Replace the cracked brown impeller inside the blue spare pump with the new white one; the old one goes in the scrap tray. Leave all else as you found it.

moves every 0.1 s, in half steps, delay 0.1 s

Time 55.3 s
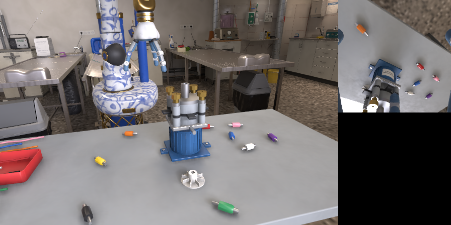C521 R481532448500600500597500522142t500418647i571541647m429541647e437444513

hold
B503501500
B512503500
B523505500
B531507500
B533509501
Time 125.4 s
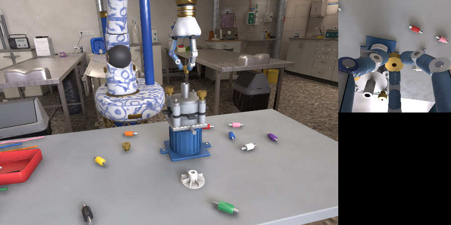C521 R513532436500600499595500468020t500482647i515509646m484510646e454445488

R494598540502600500500
R495610523500596500500
R497614516500596500500
R497610516500592498500
R497600514498580498500
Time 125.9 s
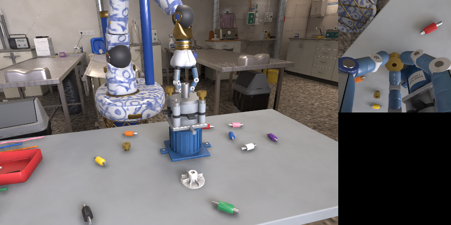C521 R512561445499600501529501404020t500482647i515509646m484510646e462448480

R498580512498560500500
R498562508500538500500m515489491
R500550502500518498500
R498542500498506498500
R498536500t500510495i490492494m511491494
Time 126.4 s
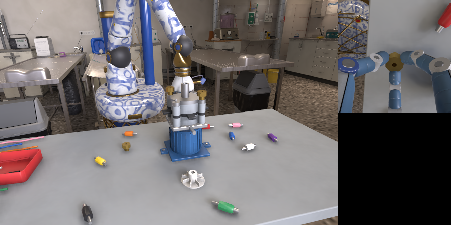C521 R512581447500600501488501401020t500482647i515509646m484510646e471453473

R500524502500500500500t500504498i496497498m504497498
R500510502t500499500i501500500m500501500
Rt500499500i501501500m499501500
R500500500t500499500i501501500m499501500
Rt500498500i502501500m498501500
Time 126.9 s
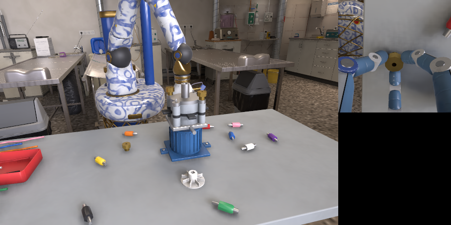C521 R512585447500600500488500401024t500480647i517510646m483511647e473455471

Rt500497500i503502500m497502500
Rm497501500
R500498500t500498500m499500500
R500494500
R500484500i501500500
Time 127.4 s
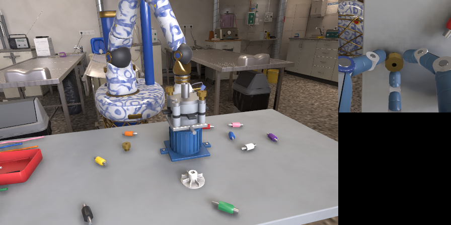C521 R512585447500600500488500401031t500477647i520512646m479512646e473454471

R500462498500502500500
R500440498500510500500t500504500i498499500m502499500
R502414492500532500500t500506500i496498500m504498500
R503392486500556500500t500506500
R501382484500572502500t500505500i496498500m504497500
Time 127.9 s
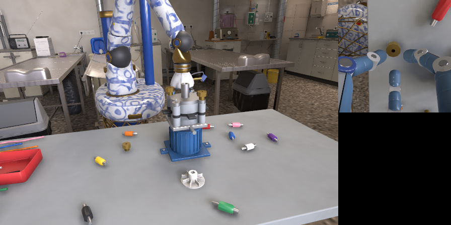C521 R512569446501600500471500404025t500481647i518511646m482511647e463448482

R502378480502582502500i496497500m504497500
R505378475502590500500t500504498i496497498m504497498
R508386463500594502500t500501500i499499500m502499500
R512410433500600502500i499500500
R519438402502602502500t500499501i500500501
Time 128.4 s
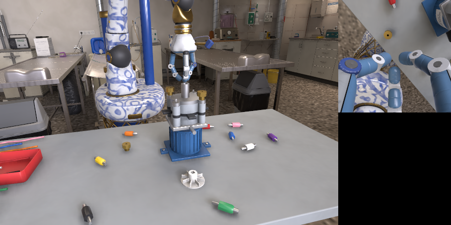C521 R513536438501600500410500455014t500486646i514508646m487508646e456445488

R521470382502598500500t500499500
R522492376500590500500
R522500376498584502500
R521504380498580502500
R517508401498566502500
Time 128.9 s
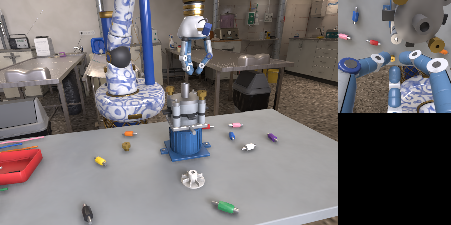C521 R518530409500600501406500533015t500484647i514508646m486508647e469453472

R512512425498550500500
R507518457498530500500
R503522478498514500500
R502524492498506500500
R500526498
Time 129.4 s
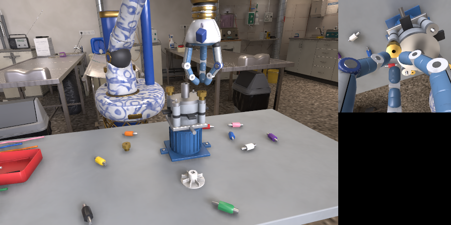C521 R521534392500600501426499567015t500484647i514508646m486508647e477462460

R500526500
R500524500
R500516500
hold
hold
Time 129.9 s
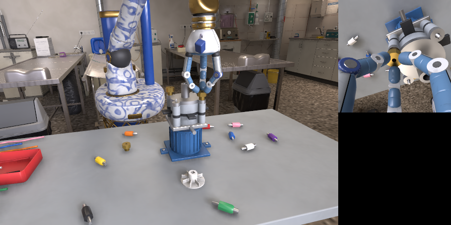C521 R521539392500600500426500568015t500484647i513507646m486508647e478463459

R500508500500450500500
R502508500500400500500i500500501
R502508500502382500500
R502508500502380500500i501500502
R500508500502380498500
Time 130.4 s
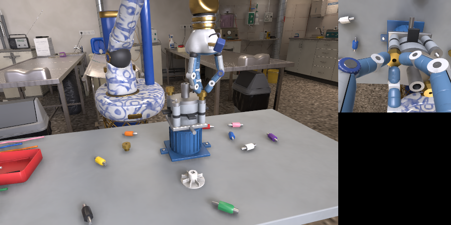C521 R521539392500600500400500504015t500485646i513508646m486507647e475462457

R500508502502382498500i502499502m501501500
R502508502502380500500
R502508502502378500500
R502508502502380500500m501500500
R500508502502380500500i503498502
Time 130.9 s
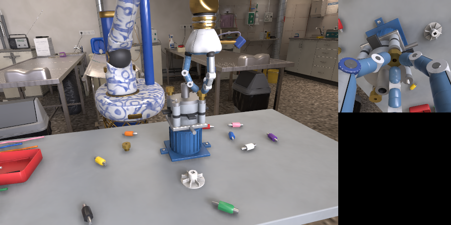C521 R521539392500600499453499412015t500485646i512509646m486508647e470462455

R500508502502380500500
R500508502504380501500i504497502
R500508502504378503500
R500508500502380502500i505497501e480510477
R500508502502380500500
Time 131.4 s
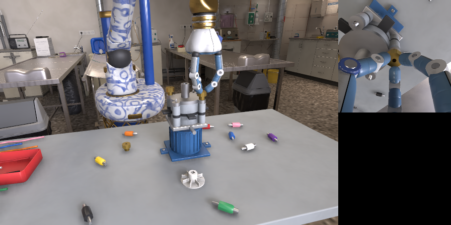C521 R521538392500600500550499413015t500485647i512509647m486508647e467463452

R498508502502380500500i506497501
R500508500502380500500
R500508500502382502500i504499501m501500500
R500508500502380502500i499502500
R500506500502382500500i497502499
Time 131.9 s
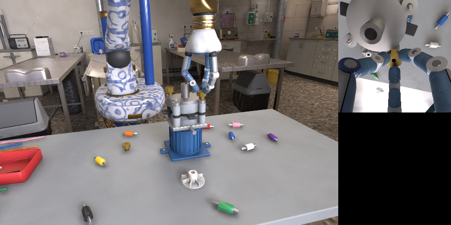C521 R521539392500600500600500508017t500485646i517505647m487508646e462465447

R500506500502382500500
R500506500500378500500i498501499
R500506500500380500500t500500501
R500506498502380500500i499501500
R500506498502380500500i499500500e481522474
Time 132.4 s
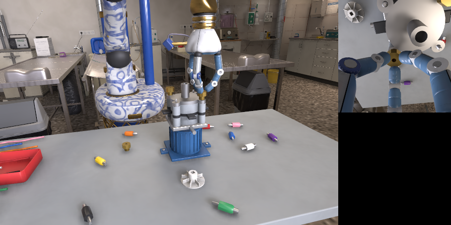C521 R521539392500600499525501597015t500485647i514508647m487508646e457469442

R502506500502388500500
R502508500500432500500i498500500
R502508500500476500500
Rm500499501
hold
